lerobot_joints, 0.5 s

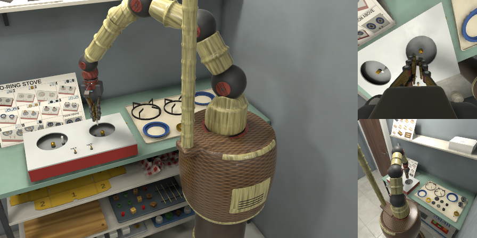R joints -41 32 32 75 0 40 64, 517 418 161, 0 -1 -100, -40 -92 1, 7. Torso joints 408. Base. Camera -943 639 1079, 76 -34 -55, -40 -92 1
{"j1.pos": -40.7, "j2.pos": 32.5, "j3.pos": 32.5, "j4.pos": 75.5, "j5.pos": -0.3, "j6.pos": 39.7, "j7.pos": 64.5, "grip.pos": 5, "t1.pos": 408.3, "forward.pos": 0.0, "left.pos": 0.0, "turn_left.pos": 0.0}

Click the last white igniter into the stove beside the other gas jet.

{"j1.pos": -41.9, "j2.pos": 35.2, "j3.pos": 31.8, "j4.pos": 72.8, "j5.pos": 0.3, "j6.pos": 39.9, "j7.pos": 65.3, "grip.pos": 5, "t1.pos": 408.3, "forward.pos": -0.1, "left.pos": -0.2, "turn_left.pos": 0.0}
